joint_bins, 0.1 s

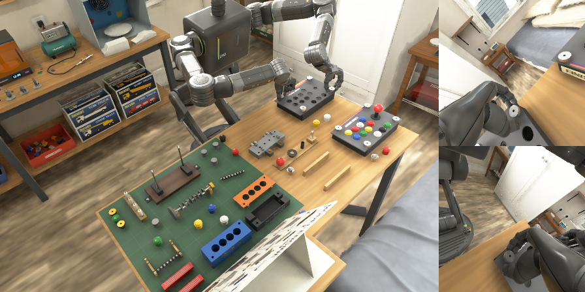R joints 98 25 -90 97 117 -64 -50, 416 22 865, -1 -1 -100, -42 91 -1, 29, tips 15 25 124, 24 69 125, 6 69 125, -10 41 66, -21 39 60. L joints 112 30 -110 95 76 -103 138, 537 218 864, 0 0 -100, -25 -97 0, 29, tips 15 -25 125, 24 -68 126, 6 -68 125, -10 -40 66, -21 -39 60. Torso joints 194. Base. Camera 1192 -866 1735, -59 40 -70, 63 77 -10

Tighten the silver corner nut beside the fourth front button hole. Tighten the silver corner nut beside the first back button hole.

128 115 129 112 133 102 91 77 128 128 128 128 128 128 128 128 128 128 128 128 128 128 128 130 118 119 107 154 125 153 75 128 128 128 128 128 128 128 128 128 128 128 128 128 128 128 128 128 128 128
